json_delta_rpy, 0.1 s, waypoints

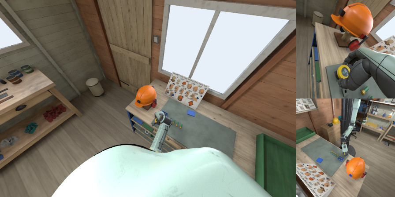R 394 -383 61, 0 1 -100, 89 -46 -1, 47, tips 20 23 149, 31 90 150, 8 90 150, -13 49 71. Base. Head -36 52. Camera 91 -44 981, 50 -36 -78, -59 -81 0

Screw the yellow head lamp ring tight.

{"arm": {"position": {"x": 0.4, "y": -0.9, "z": -0.3}, "rotation": {"roll": -0.4, "pitch": -0.2, "yaw": -18.1}, "grip": 0.29, "thumb": {"thumb_x": 0.9, "thumb_y": 11.8, "thumb_z": -1.9}, "index": {"index_x": -1.4, "index_y": -6.8, "index_z": -0.9}, "middle": {"middle_x": -0.1, "middle_y": -5.9, "middle_z": -1.3}, "ring": {"ring_x": 0.0, "ring_y": 0.9, "ring_z": -2.6}}, "base": {"forward": -0.2, "left": 0.0, "turn_left": 0.0}, "head": {"pan": 0.1, "tilt": 0.0}}
